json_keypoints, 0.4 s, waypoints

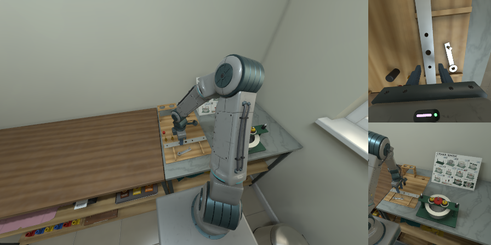R 459 38 58, 0 0 -100, -100 1 0, 45. Base. Head -14 46. Camera 2 130 697, 68 -17 -72, -25 -97 0
{"arm": {"points": [459.0, 37.9, 178.3, 491.5, 37.8, 58.4, 426.8, 38.5, 58.3]}, "base": [0.0, 0.0, 0.000], "head": [-0.248, 0.799]}

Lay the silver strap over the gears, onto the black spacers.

{"arm": {"points": [459.7, 37.1, 154.2, 492.3, 37.1, 34.3, 427.5, 37.8, 34.2]}, "base": [0.0, -0.1, 0.000]}
